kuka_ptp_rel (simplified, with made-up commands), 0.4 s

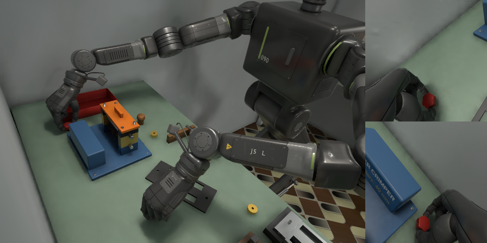R joints 72 14 -49 24 69 -51 -34, 717 -215 23, 0 0 -100, 86 50 0, 17, tips 15 24 125, 15 67 126, 7 45 62, -10 43 56, -22 42 50. L joints 82 41 -102 95 39 -62 84, 565 194 22, 1 -1 -100, -98 -18 -1, 17, tips 15 -25 124, 14 -69 126, 6 -45 63, -11 -43 56, -23 -41 51. Torso joints 256. Base. Camera 725 467 544, -45 -66 -60, -87 47 14

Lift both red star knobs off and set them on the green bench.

R: PTP_REL {A1 -0.02, A2 1.32, A3 -0.32, A4 3.24, A5 -0.79, A6 -1.37, A7 2.35}
R: GRIP(23.2)
R: SET_thumb({thumb_x -0.4, thumb_y -6.3, thumb_z -0.3})
R: SET_index({index_x -0.2, index_y 7.5, index_z -0.2})
R: SET_middle({middle_x 0.0, middle_y -0.1, middle_z 1.7})
R: SET_ring({ring_x 0.1, ring_y -0.6, ring_z 2.0})
R: SET_little({little_x -0.3, little_y -0.1, little_z 1.1})
L: PTP_REL {A1 0.84, A2 0.52, A3 0.47, A4 0.99, A5 0.86, A6 -0.88, A7 -0.57}
L: GRIP(23.1)
L: SET_thumb({thumb_x -0.2, thumb_y 6.7, thumb_z 0.4})
L: SET_index({index_x 0.0, index_y -6.2, index_z 0.0})
L: SET_middle({middle_x 0.0, middle_y 0.6, middle_z 1.3})
L: SET_ring({ring_x 0.1, ring_y 1.1, ring_z 1.6})
L: SET_little({little_x -0.3, little_y 0.5, little_z 1.2})
